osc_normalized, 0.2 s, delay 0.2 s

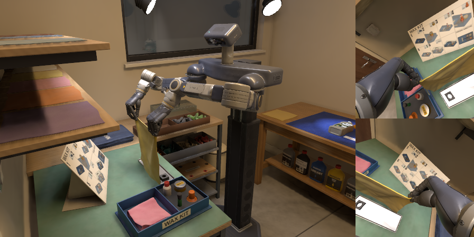R 483 -217 1107, 0 14 -99, 100 0 0, 0, tips 16 44 125, 27 48 125, 5 49 126, -10 43 56, -22 41 51. L 489 25 1106, 0 -9 -100, -100 7 0, 0, tips 15 -41 125, 22 -48 125, 7 -47 126, -10 -43 56, -22 -42 51. Base. Camera 955 988 1576, -49 -80 -35, -85 53 -3

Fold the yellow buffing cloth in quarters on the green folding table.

[0.000, 0.000, 0.000, 0.000, 0.000, 0.000, 1.00, 0.000, 0.000, 0.000, 0.000, 0.000, 0.000, 0.000, 0.000, 0.000, 0.000, 0.000, 0.000, 0.000, 0.000, 0.000, 0.000, 0.000, 0.000, 0.000, 0.000, 0.000, 1.00, 0.000, 0.000, 0.000, 0.000, 0.000, 0.000, 0.000, 0.000, 0.000, 0.000, 0.000, 0.000, 0.000, 0.000, 0.000, 0.000, 0.000, 0.000]
